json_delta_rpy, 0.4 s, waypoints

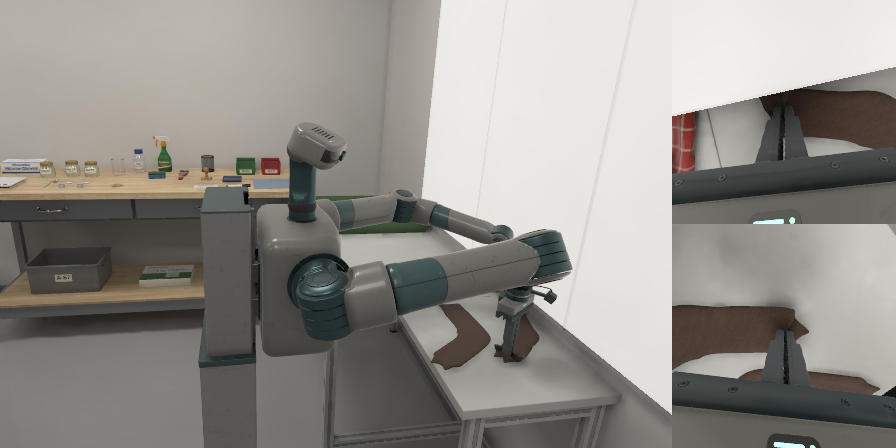R 659 6 805, 1 0 -100, -85 -53 -1, 3. L 819 241 806, 31 -4 -95, -10 -100 1, 4. Base. Camera -87 -1003 1536, 21 93 -31, 98 -21 4

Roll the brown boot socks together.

{"right": {"position": {"x": -13.5, "y": 6.1, "z": 33.1}, "rotation": {"roll": 0.0, "pitch": 0.0, "yaw": 0.1}, "grip": 0.00}, "left": {"position": {"x": -23.2, "y": -0.7, "z": 28.6}, "rotation": {"roll": 0.3, "pitch": 0.9, "yaw": -0.1}, "grip": 0.05}, "base": {"forward": 0.0, "left": -0.1, "turn_left": 0.0}}
